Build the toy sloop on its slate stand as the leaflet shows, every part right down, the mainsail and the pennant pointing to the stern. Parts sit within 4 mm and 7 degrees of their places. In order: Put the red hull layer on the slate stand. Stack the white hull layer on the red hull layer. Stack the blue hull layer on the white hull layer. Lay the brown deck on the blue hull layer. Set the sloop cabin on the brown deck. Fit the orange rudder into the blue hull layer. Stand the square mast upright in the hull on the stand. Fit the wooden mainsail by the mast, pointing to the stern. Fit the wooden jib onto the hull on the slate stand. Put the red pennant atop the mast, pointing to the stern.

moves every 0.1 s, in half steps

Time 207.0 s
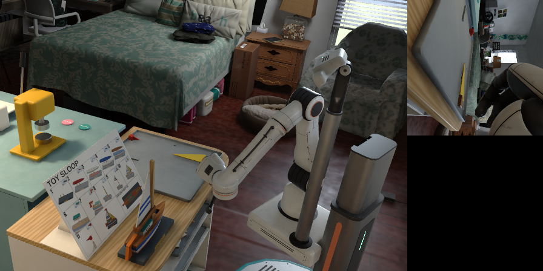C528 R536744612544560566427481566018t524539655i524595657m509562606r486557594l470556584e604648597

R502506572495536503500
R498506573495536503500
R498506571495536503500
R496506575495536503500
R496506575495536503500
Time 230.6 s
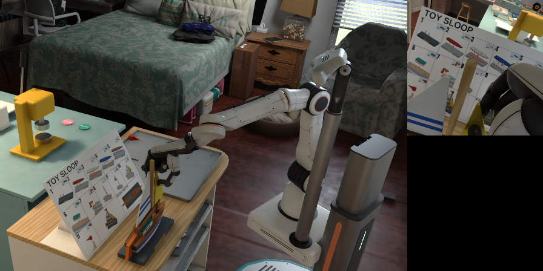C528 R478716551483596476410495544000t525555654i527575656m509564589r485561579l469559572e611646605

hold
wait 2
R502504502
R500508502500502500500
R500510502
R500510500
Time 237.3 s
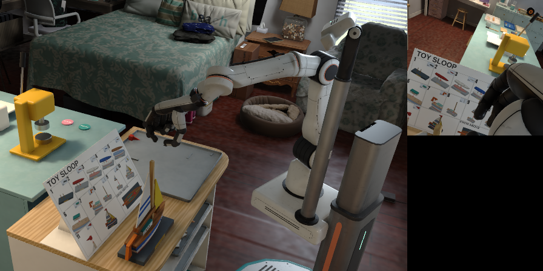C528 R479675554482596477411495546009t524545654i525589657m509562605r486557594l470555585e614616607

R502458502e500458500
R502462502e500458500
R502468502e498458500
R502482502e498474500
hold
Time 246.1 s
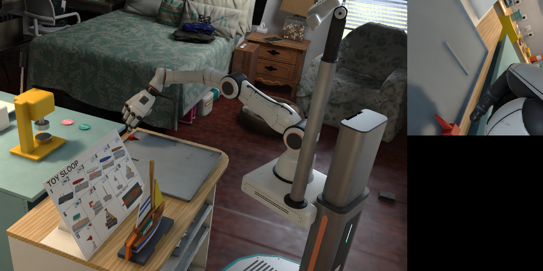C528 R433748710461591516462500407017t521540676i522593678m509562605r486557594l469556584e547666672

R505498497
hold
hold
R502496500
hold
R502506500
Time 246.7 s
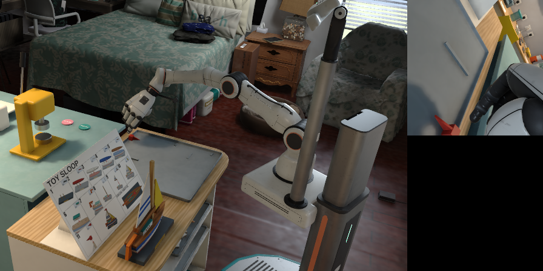C528 R433748710461591516462500407017t521540676i522593678m509562605r486557594l469556584e547666672

R502524502
R501532504500498500500
R503528507
R504518509
R506514511
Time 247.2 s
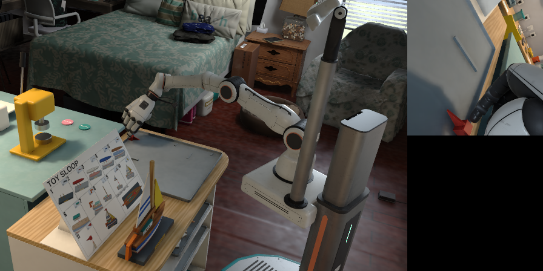C528 R433756712461591516463500407017t521540676i522593678m509562605r486557594l469556584e546672673

R508512512
R508510512
R508508512
R506510509
R507508507i499500500
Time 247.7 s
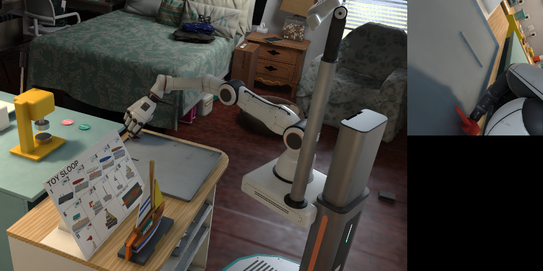C528 R434759715461591516463500407017t521540676i522593678m509562606r486557594l469556584e546676675

hold
hold
hold
hold
hold
Rt500504500i500495500
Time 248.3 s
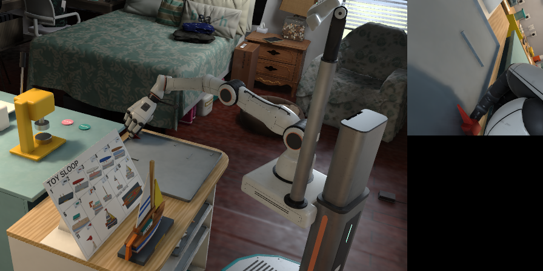C528 R434759715461591516463500407017t521540676i521593678m509562606r486557594l469556584e546676675

hold
Ri501495500
Rt500503500i501495500
Rt500503500i501495500
Rt500503500i500495500
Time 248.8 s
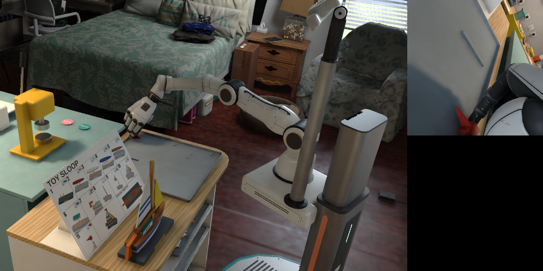C528 R434759715461591516463500407008t522545676i522586678m509562605r486557594l469556584e546676675

Rt499503500i500495500
Rt500502500i500497499m500500499r500500499
Rt501506498i501494497m500500496r500500496l501500497
Rt501509497i501491496m500499495l501501496
R502496498i501492497m500500495r500500496
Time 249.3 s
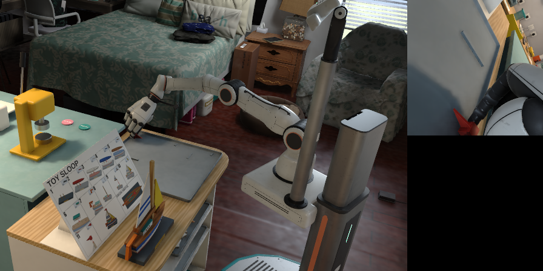C528 R434759715461591516463500407006t521546676i522583677m509562602r486557591l470556582e546676675

R502490500t501509498i501492498m500500495r500500496l501501496
R502480500m500500496r500500496
R504472501m500500496r500501496l501501497
R504470499m500500496r500501496l500501497
R504472499
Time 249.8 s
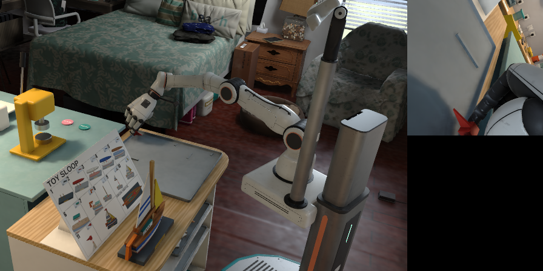C528 R434754715461591516463500407005t521546676i522583678m510562596r486558585l470558577e547673675

R502478498m500500496r499501496l500501497
R502486498m500500496r499501496l500501497
hold
Rm500501497r500502498
hold
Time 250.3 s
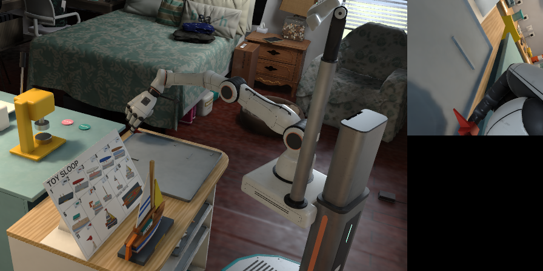C528 R434752715461591516463500407006t521546676i522583678m510563590r486560580l469559573e547672674

R504488493500502502500
R502470480500504502500
R503448464502508502500
R504434448504512503500
R506422438503516505500
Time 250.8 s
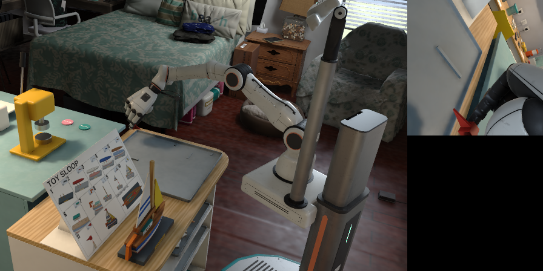C528 R434740706460589520456501410006t521546676i522583678m510563589r486560580l469559573e550655669

R507416432501516504500
R508416430501516504500
R506416428501518504500
R507414424501518504500
R509416424501516504500
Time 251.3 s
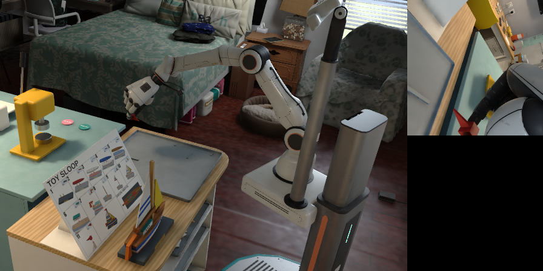C528 R435720689460587528443500418006t521546676i522583678m510563589r486560580l469559573e561629652

R509420422499518504500
R510422420499518504500
R510424418499518504500
R512426419499518504500
R513432423498518502500
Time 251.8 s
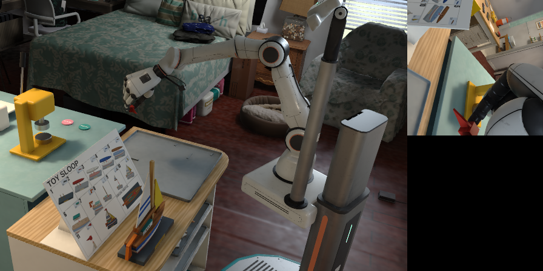C528 R438697665462586535428496431006t521546676i522583678m510563589r486560580l469559573e576615636

R512438427498518502500
R512444429498516502500
R512450431498516502500
R513454435498516500500
R512458437496514499500
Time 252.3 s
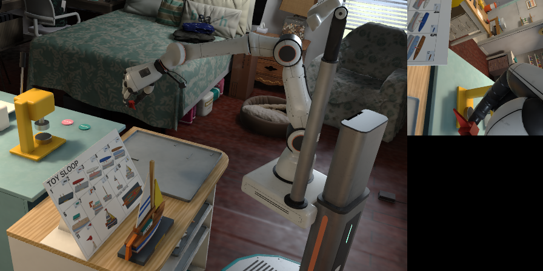C528 R441684647467586539418494443006t521546676i522583678m510563589r486560580l469559573e586610626

R512460437496514501500
R514464438498514500500
R515464434498516500500
R515466434496516499500
R518464430496516499500
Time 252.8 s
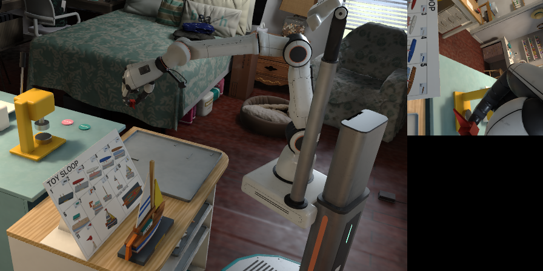C528 R444675631472587540411492454006t521546676i522583678m510563589r486560580l469559573e592607621

R519466422496518499500
R521466412496522499500
R522468407496522499500
R526470401496524499500t502509498r499501499l500500499
R528476398496524497500
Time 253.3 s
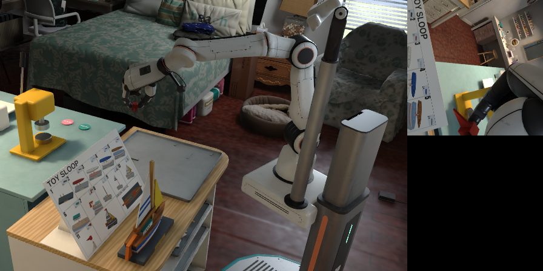C528 R451666604481589541403491475006t521546676i522583678m510563589r486561579l469559572e594607616

R529482396497524495500
R531488394497524493500
R533494396497524493500
R532500398498524491500
R533506396498524489500
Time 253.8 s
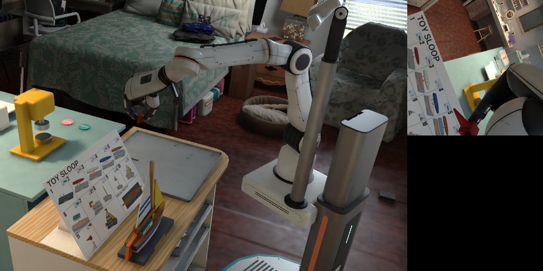C528 R459664578494591541400495496006t521546676i522583678m510563589r485561579l468559572e588610607

R533512396500524490500
R536518397500524488500
R538524397500524488500
R536530401502522488500
R535534407502520488500
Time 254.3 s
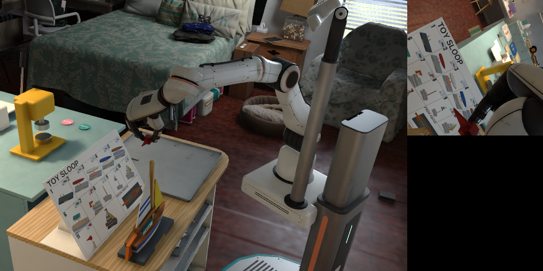C528 R470670548511591541402503521006t521546676i522583678m510563589r485561579l468559572e576620589

R531538427502518488500
R520540461
R509538487501504494500
hold
hold
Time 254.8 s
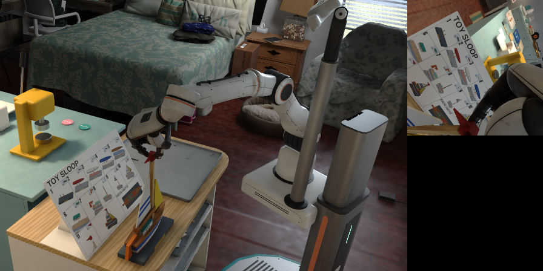C528 R473678540518589541404507527006t522546676i522583678m510563589r485561579l468559572e570628580

R502500502
hold
R501502504
R501506506
R503512507498498500500
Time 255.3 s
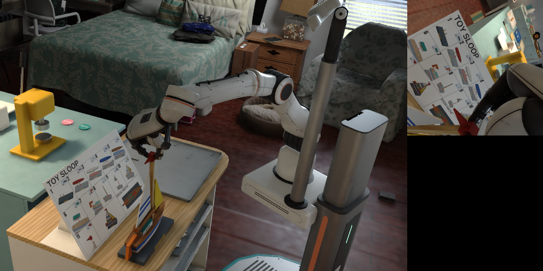C528 R473679540518589541404507527006t522546676i522583678m510563589r485561579l468559572e570628580

R501512504
R501508504
R502510502
R502508502
hold
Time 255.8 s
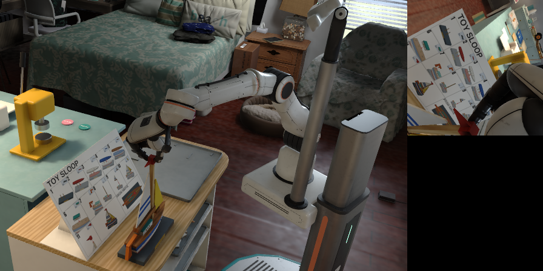C528 R473682540518590540404508526006t522546676i522583678m510563589r485561579l468559572e571627581

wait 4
R501500504
R501500506
hold
hold
hold
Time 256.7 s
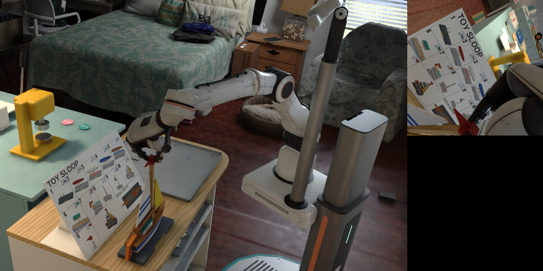C528 R473682541518590540404508526006t522546676i522583678m510563589r485561579l468559572e571627581

R502508502
R503516505
R503516505502500500500
R502510502
hold
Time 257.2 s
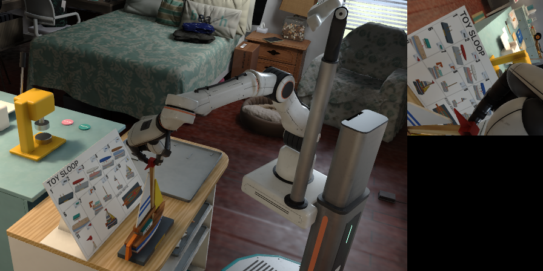C528 R473685541518589541404507526006t521546676i522583678m510563589r485561579l468559572e571626581

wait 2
Rt501505499i500496499
Rt501500500i500499500
Rt500499500i500501500
Rt500498500i500502500
Rt500498500i500502500
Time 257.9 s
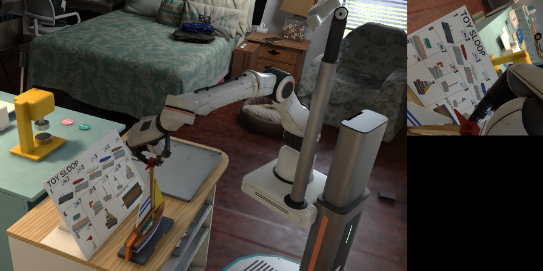C528 R473685541518589541404507527008t522544677i522585678m510563589r485561579l468559572e571627581

Rt500497500i500503500
Rt500492500i499510500m500499506r500498505l501498505
Rt500493500i499510500
Ri499508500m500497507r500498510l501497508
Rm499499508r500498507l500499505
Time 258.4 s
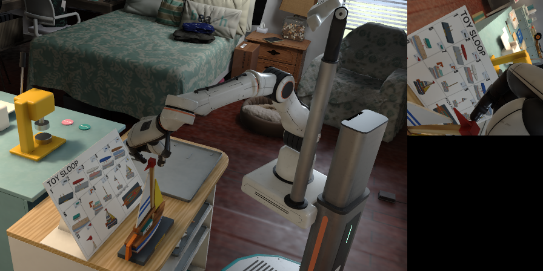C528 R473685541518589541404507526021t521537677i522595678m510562595r485559584l469557576e571626581

Rm499501506r500500505l500500504
Rm499501506r500500503l501500502
R501490504r500500503l501500502
R501476504m500500503l501500502
R515464509m500501502r500499502l501500502
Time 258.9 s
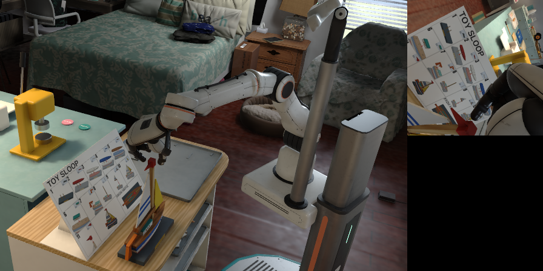C528 R473683541518589541404507526022t521536677i521597678m509561603r486558592l469556583e571626581

R539464520
R564468529l501499501
R579476534m500500501
R581482536
R579484536
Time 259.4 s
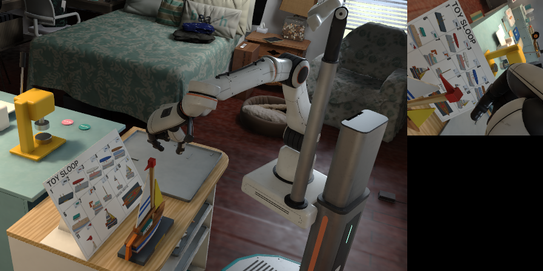C528 R489676548517590541404507526022t521536677i521597678m509562605r486557594l470555584e585615592

R567486532
R552490525
R532494514
hold
R504500503
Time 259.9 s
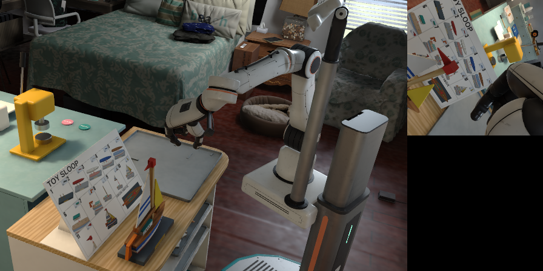C528 R501674553517590541404507526022t521536677i521597678m509562605r486557594l470555584e594610599

hold
hold
hold
hold
hold
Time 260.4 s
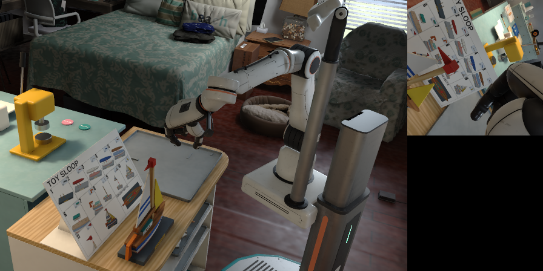C528 R501674554518589541404507526022t521536677i521597678m509562605r486557594l470555584e593610599

hold
hold
hold
hold
hold
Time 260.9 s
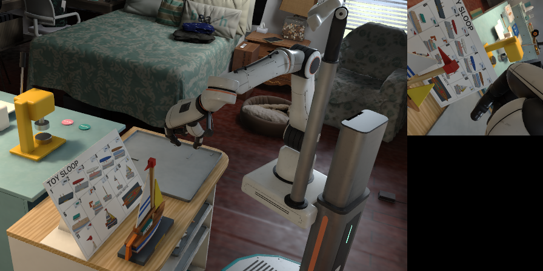C528 R501674554518589541404507526022t521536677i521597678m509562605r486557594l470555584e593610599

done
